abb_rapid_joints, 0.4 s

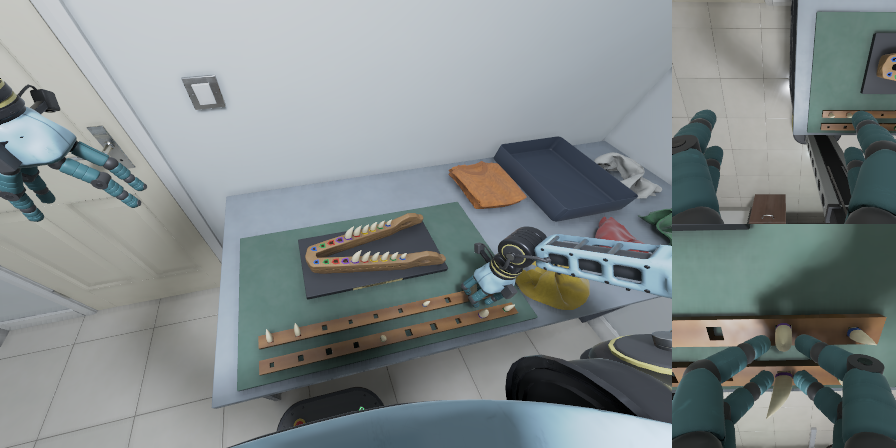R joints 32 88 -74 105 -104 54 -68, 305 -447 56, -7 0 -100, 0 -100 0, 20, tips 18 -19 130, 19 17 130, -19 17 130, -19 -18 130. L joints 107 60 -86 97 -79 107 -51, 469 300 430, 0 0 -100, 0 -100 0, 112, tips 19 66 131, 19 -66 131, -19 -66 131, -19 66 131. Torso joints 778. Base. Head -12 52. Camera 127 -17 711, 60 -13 -79, -21 -98 0
T_ROB_R: MoveAbsJ [31.9,87.7,-74.2,104.8,-103.9,53.7,-68.3], vmax, fine, tool0;
T_ROB_R: g_MoveTo 19.8;
T_ROB_R: Set_thumb [18.3,-19.0,130.3];
T_ROB_R: Set_index [18.6,17.0,130.3];
T_ROB_R: Set_middle [-18.6,16.7,130.3];
T_ROB_R: Set_ring [-18.6,-17.6,130.5];
T_ROB_L: MoveAbsJ [106.7,60.0,-85.8,96.7,-79.1,107.5,-51.3], vmax, fine, tool0;
T_ROB_L: g_MoveTo 111.7;
T_ROB_L: Set_thumb [18.6,66.1,131.0];
T_ROB_L: Set_index [18.6,-66.1,131.0];
T_ROB_L: Set_middle [-18.6,-66.1,131.0];
T_ROB_L: Set_ring [-18.6,66.1,131.0];
Set_torso [778.2];
Set_base [0.0,0.0,0.0];
Set_head [-12.0,52.0];

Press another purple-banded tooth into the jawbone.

T_ROB_R: MoveAbsJ [31.4,86.8,-74.5,103.9,-104.5,52.9,-68.1], vmax, fine, tool0;
T_ROB_R: g_MoveTo 7.6;
T_ROB_R: Set_thumb [18.3,-11.3,130.9];
T_ROB_R: Set_index [18.6,10.7,130.7];
T_ROB_R: Set_middle [-18.6,10.4,130.7];
T_ROB_R: Set_ring [-18.6,-11.3,130.7];
Set_base [-0.1,0.0,0.0];
